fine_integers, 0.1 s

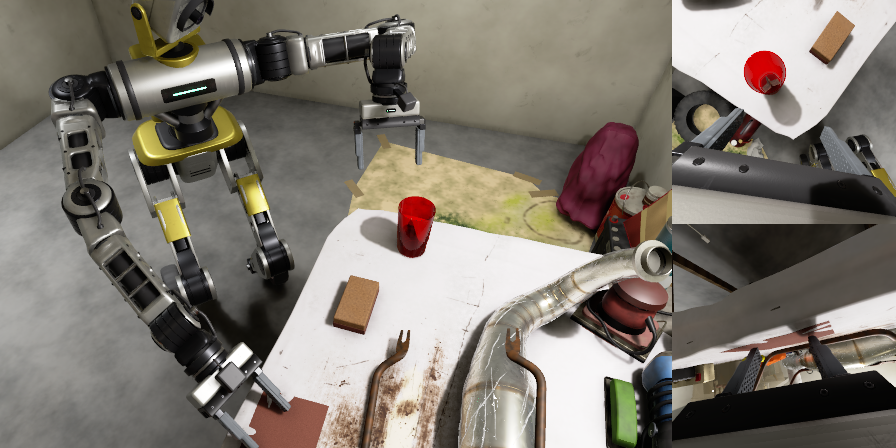R 771 -99 17, 75 39 -54, -46 89 0, 66. L 455 307 183, 30 -10 -95, -38 -92 -3, 108. Camera 1112 -142 772, -64 32 -70, 45 89 -1
77064,-9875,1719,-5047,20884,2785,6611,45520,30669,18312,30056,-6026,5006,10756

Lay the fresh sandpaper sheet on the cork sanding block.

77064,-9753,1056,-5064,20840,2739,6611,45518,30678,18300,30056,-6026,5005,10756
